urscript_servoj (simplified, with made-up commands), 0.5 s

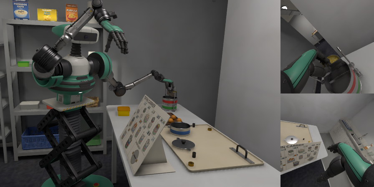R joints 113 33 -52 92 71 -115 49, 495 -136 1275, 0 0 -100, 100 0 0, 96, tips 15 -12 123, 21 106 124, 4 106 125, -13 107 122, -28 104 102. L joints 1 42 60 85 24 -63 5, 314 808 912, 15 24 -96, -52 -81 -28, 0, tips 15 -42 124, 23 -55 125, 7 -55 125, -10 -43 56, -22 -41 51. Torso joints 230. Base. Camera 1206 -971 1312, -55 81 -21, 82 57 3
right: servoj([1.9802, 0.5728, -0.9068, 1.6086, 1.2396, -2.0128, 0.8552])
right: rq_move(0)
right: set_thumb([0.015, -0.012, 0.123])
right: set_index([0.021, 0.106, 0.124])
right: set_middle([0.004, 0.106, 0.125])
right: set_ring([-0.013, 0.107, 0.122])
right: set_little([-0.028, 0.104, 0.102])
left: servoj([0.0189, 0.7344, 1.0493, 1.4751, 0.4199, -1.1035, 0.0929])
left: rq_move(255)
left: set_thumb([0.015, -0.042, 0.124])
left: set_index([0.023, -0.055, 0.125])
left: set_middle([0.007, -0.055, 0.125])
left: set_ring([-0.010, -0.043, 0.056])
left: set_little([-0.022, -0.041, 0.051])
set_torso([0.230])
set_base([0.000, 0.000, 0.0000])

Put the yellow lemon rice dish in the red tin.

right: servoj([1.9799, 0.5736, -0.9064, 1.6092, 1.2398, -2.0127, 0.8551])
left: servoj([0.0140, 0.7143, 1.0480, 1.4700, 0.4160, -1.0782, 0.0874])
left: set_thumb([0.017, -0.058, 0.117])
left: set_index([0.022, -0.047, 0.122])
left: set_middle([0.006, -0.047, 0.121])
left: set_ring([-0.010, -0.042, 0.056])
left: set_little([-0.021, -0.041, 0.052])
set_base([0.000, 0.000, -0.0001])
